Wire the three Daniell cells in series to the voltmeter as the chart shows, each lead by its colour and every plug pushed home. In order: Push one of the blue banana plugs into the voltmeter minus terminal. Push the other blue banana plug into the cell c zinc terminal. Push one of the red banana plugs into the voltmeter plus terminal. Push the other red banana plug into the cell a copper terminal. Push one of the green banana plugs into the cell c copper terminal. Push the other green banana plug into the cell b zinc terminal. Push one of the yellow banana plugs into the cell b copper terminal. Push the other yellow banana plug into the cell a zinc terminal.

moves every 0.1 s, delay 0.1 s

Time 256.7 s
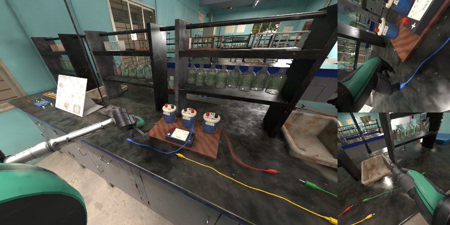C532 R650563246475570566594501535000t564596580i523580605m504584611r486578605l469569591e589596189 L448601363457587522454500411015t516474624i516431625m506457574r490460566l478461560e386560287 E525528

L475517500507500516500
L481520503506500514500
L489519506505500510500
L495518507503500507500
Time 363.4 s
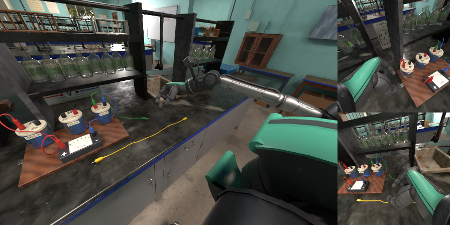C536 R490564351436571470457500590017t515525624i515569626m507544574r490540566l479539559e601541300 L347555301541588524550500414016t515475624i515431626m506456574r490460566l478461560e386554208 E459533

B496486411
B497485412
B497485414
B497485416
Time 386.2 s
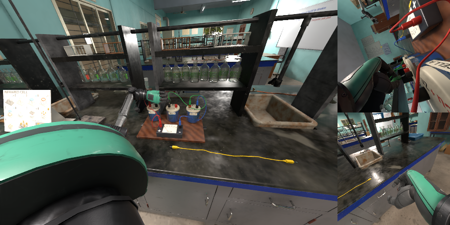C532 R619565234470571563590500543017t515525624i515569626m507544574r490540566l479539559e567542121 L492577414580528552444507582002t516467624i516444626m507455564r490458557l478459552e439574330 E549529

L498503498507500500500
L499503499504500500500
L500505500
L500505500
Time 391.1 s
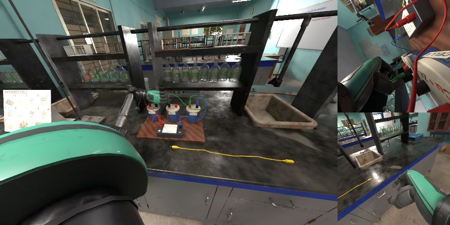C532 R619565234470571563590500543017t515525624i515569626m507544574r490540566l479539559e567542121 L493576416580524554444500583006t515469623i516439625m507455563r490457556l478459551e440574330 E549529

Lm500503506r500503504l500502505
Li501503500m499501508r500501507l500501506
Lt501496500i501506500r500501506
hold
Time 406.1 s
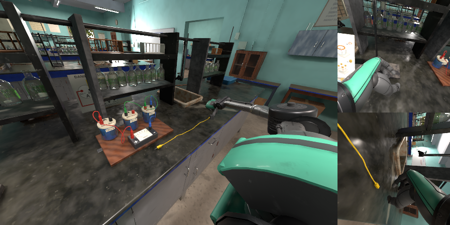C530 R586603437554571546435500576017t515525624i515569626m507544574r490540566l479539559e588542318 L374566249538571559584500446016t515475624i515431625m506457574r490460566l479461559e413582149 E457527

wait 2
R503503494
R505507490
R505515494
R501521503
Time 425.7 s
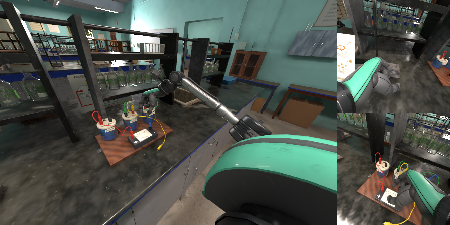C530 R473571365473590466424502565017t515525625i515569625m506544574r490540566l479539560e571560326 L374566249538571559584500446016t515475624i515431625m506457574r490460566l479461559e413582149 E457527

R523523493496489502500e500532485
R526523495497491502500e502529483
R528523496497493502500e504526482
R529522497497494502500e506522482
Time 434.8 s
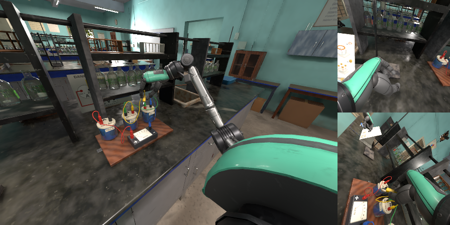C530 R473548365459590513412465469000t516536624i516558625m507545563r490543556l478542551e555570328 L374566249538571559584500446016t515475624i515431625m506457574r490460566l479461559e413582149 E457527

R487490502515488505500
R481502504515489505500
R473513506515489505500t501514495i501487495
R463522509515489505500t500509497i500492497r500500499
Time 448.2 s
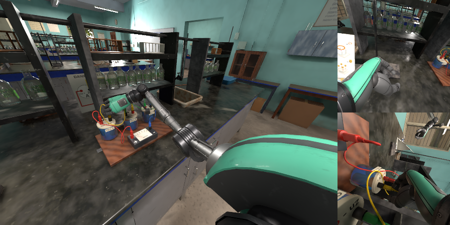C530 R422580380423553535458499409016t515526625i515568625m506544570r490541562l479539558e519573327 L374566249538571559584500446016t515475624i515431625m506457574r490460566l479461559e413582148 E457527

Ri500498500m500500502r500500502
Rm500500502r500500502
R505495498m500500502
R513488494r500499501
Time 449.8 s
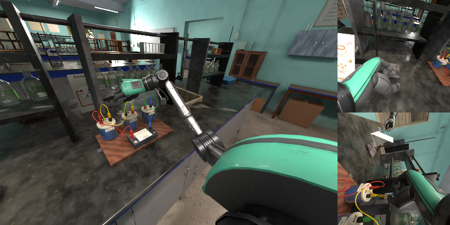C530 R445557369434568531434466433016t515525624i515568625m506543574r490540566l478539560e539579326 L374566249538571559584500446016t515475624i515431625m506457574r490460566l479461559e413582149 E457527

R513495494483511500500
R513495495483511500500e515503497
R513496495483512499500
R514497495484512499500
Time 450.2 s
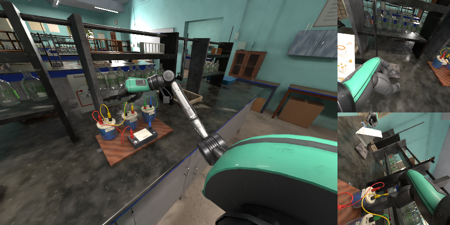C530 R451555367438575525424453455016t515525624i515568625m506543574r490540566l478539560e544581324 L374566249538571559584500446016t515475624i515431625m506457574r490460566l479461559e413582149 E457527

R514498494484511500500
R514499494484511500500
R514499495484512500500
R514499495483512499500
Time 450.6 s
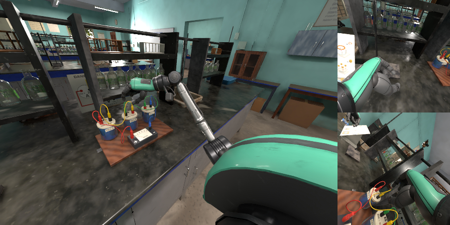C530 R457554364442580517419446480016t515525624i515568625m506543574r490540566l478539560e551582322 L374566249538571559584500446016t515475624i515431625m506457574r490460566l479461559e413582149 E457527

R514500494483511499500
R514501494484511500500
R514502495484512500500
R515502495483512499500
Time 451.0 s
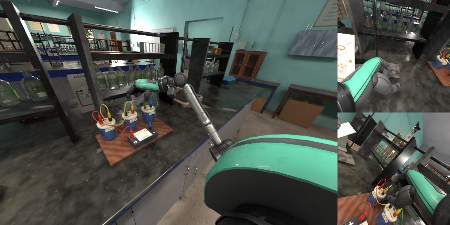C530 R463554362445583507417444506016t515525624i515568625m506543574r490540566l478539560e556584320 L374566249538571559584500446016t515475624i515431625m506457574r490460566l479461559e413582149 E457527

R515502494483511499500
R515503494484511500500
R514504495484512500500
R515505495484512499500
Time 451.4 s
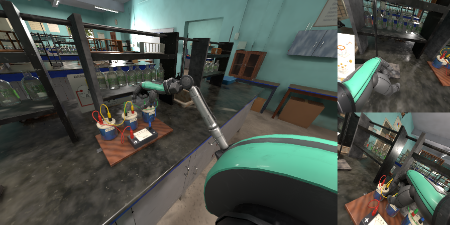C530 R469555359445584497420449533016t515525624i515568625m506543574r490540566l478539560e561586316 L374566249538571559584500446016t515475624i515431625m506457574r490460566l479461559e413582149 E457527

R515505494483511499500
R515505494483511499500
R515505494484511500500
R515506494484511499500
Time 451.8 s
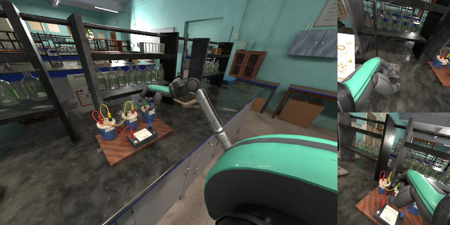C530 R475557356445582486427460556016t515525624i515568625m506543574r490540566l478539560e564588312 L374566249538571559584500446016t515475624i515431625m506457574r490460566l479461559e413582149 E457527

R515506494483511499500
R515506494483512499500
R516507495484512500500
R515507495484511499500
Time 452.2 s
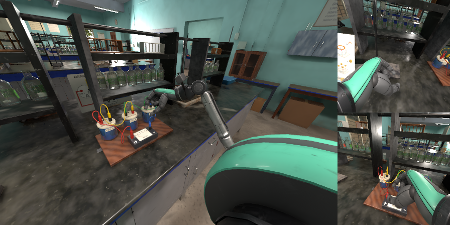C530 R481560354442578477438476575016t515525624i515568625m506543574r490540566l478539560e567590308 L374566249538571559584500446016t515475624i515431625m506457574r490460566l479461559e413582149 E457527

R513508495485510499500
R511508495486509499500
R508510497489508500500
R504510499493505500500
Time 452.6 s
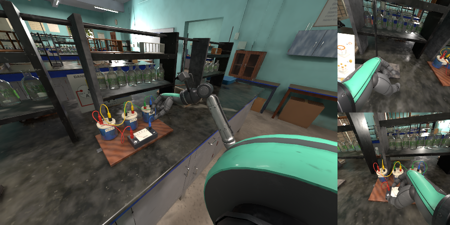C530 R486563351438573470451493587016t515525624i515568625m506543574r490540566l478539560e569592304 L374566249538571559584500446016t515475624i515431625m506457574r490460566l479461559e413582149 E457527

R501508500496503499500
R500504500498501499500
hold
hold
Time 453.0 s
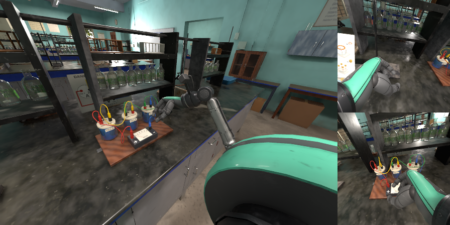C530 R487566351437571469456500590016t515525624i515568625m506543574r490540566l478539560e570593302 L374566249538571559584500446016t515475624i515431625m506457574r490460566l479461559e413582149 E457527

hold
hold
hold
hold
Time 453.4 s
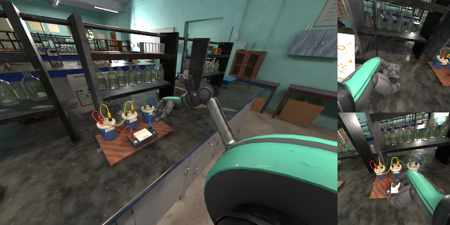C530 R487566351437571468455500589016t515525624i515568625m506543574r490540566l478539560e570593302 L374566249538571559584500446016t515475624i515431625m506457574r490460566l479461559e413582149 E457527

hold
hold
hold
hold
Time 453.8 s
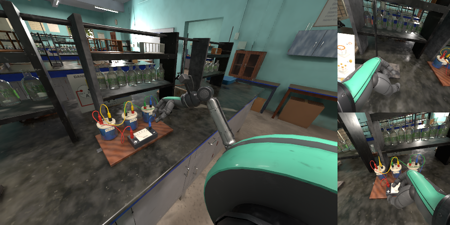C530 R487566351437571468455500589016t515525624i515568625m506543574r490540566l478539560e570593302 L374566249538571559584500446016t515475624i515431625m506457574r490460566l479461559e413582149 E457527

done
